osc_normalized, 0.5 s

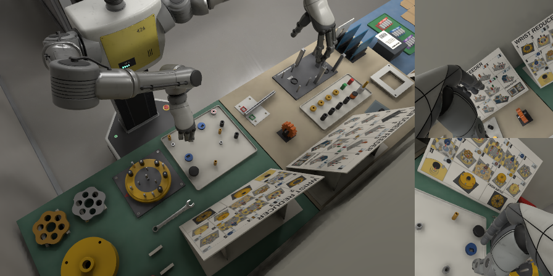R 500 -11 116, 0 -1 -100, 94 -33 0, 16, tips 15 28 135, 16 73 136, 7 47 79, -11 44 71. L 591 382 405, 0 0 -100, -100 0 0, 104, tips 9 10 133, 25 -112 135, 7 -113 135, -11 -113 131. Base. Camera 915 -279 1025, -35 31 -88, 60 80 4

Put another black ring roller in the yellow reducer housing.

[-0.027, 0.732, -0.010, 0.004, -0.008, 0.045, 0.70, 0.000, 0.000, 0.000, 0.000, 0.000, 0.000, 0.000, -0.005, 0.006, 0.000, 0.000, 0.000, 0.000, 0.000, 0.000, 0.000, 0.000, 0.000, -1.00, 0.000, 0.000, 0.000, 0.000, 0.000, 0.000, 0.000, 0.000, 0.000, 0.000, 0.000, 0.000, 0.000, 0.000, 0.000]
